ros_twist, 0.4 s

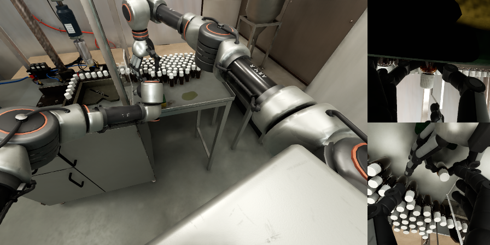R 750 -215 989, 0 0 -100, -17 99 0, 82, tips 0 -48 145, 23 47 147, 0 52 147, -23 47 147. L 745 -182 907, 84 -9 -53, 9 100 -2, 23, tips 0 21 144, 23 -78 145, 0 -20 146, -23 -78 145. Camera 117 -39 1368, 56 -33 -76, -50 -86 0

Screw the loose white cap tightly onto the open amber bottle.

right_twist: {linear: {x: -0.002, y: -0.007, z: 0.003}, angular: {x: 0.00, y: 0.00, z: 0.12}}
right_gripper: {position: 0.078}
right_thumb: {thumb_x: 0.000, thumb_y: 0.000, thumb_z: 0.000}
right_index: {index_x: 0.000, index_y: 0.000, index_z: 0.000}
right_middle: {middle_x: 0.000, middle_y: -0.008, middle_z: 0.000}
right_ring: {ring_x: 0.000, ring_y: 0.000, ring_z: 0.000}
left_twist: {linear: {x: -0.004, y: 0.002, z: 0.005}, angular: {x: 0.00, y: 0.00, z: 0.00}}
left_gripper: {position: 0.028}
left_thumb: {thumb_x: 0.000, thumb_y: 0.017, thumb_z: 0.003}
left_index: {index_x: 0.000, index_y: 0.000, index_z: 0.000}
left_middle: {middle_x: 0.000, middle_y: -0.021, middle_z: 0.006}
left_ring: {ring_x: 0.000, ring_y: 0.000, ring_z: 0.000}
